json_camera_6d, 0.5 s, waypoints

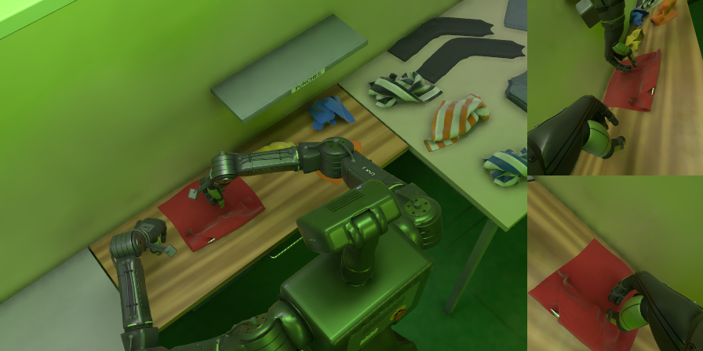R -134 79 1845, 23 69 68, -62 -43 65, 12, tips 15 33 124, 23 60 125, 7 61 125, -10 40 66, -21 39 60. L -283 193 1742, 5 55 84, -21 82 -53, 11, tips 15 -28 124, 15 -66 125, 7 -44 74, -10 -41 66, -21 -39 60. Base. Camera 2433, -5 -55 -83
{"right": {"position": [-0.134, 0.079, 1.845], "rotation": [-0.747, 0.578, -0.330, -0.623, -0.434, 0.651], "gripper": 0.012, "thumb": [0.015, 0.033, 0.124], "index": [0.023, 0.060, 0.125], "middle": [0.007, 0.061, 0.125], "ring": [-0.010, 0.040, 0.066], "little": [-0.021, 0.039, 0.060]}, "left": {"position": [-0.283, 0.193, 1.742], "rotation": [0.976, 0.147, -0.159, -0.210, 0.824, -0.526], "gripper": 0.011, "thumb": [0.015, -0.028, 0.124], "index": [0.015, -0.066, 0.125], "middle": [0.007, -0.044, 0.074], "ring": [-0.010, -0.041, 0.066], "little": [-0.021, -0.039, 0.060]}, "base": [0.000, 0.000, 0.000]}

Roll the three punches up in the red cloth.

{"right": {"position": [-0.121, 0.106, 1.808], "rotation": [-0.783, 0.543, -0.305, -0.621, -0.718, 0.316], "gripper": 0.012, "thumb": [0.015, 0.033, 0.124], "index": [0.023, 0.060, 0.125], "middle": [0.006, 0.060, 0.125], "ring": [-0.010, 0.040, 0.065], "little": [-0.021, 0.039, 0.060]}, "left": {"position": [-0.284, 0.193, 1.743], "rotation": [0.976, 0.146, -0.159, -0.209, 0.824, -0.527], "gripper": 0.011, "thumb": [0.015, -0.028, 0.124], "index": [0.015, -0.066, 0.125], "middle": [0.007, -0.044, 0.074], "ring": [-0.010, -0.041, 0.066], "little": [-0.021, -0.040, 0.060]}, "base": [0.000, 0.000, 0.000]}
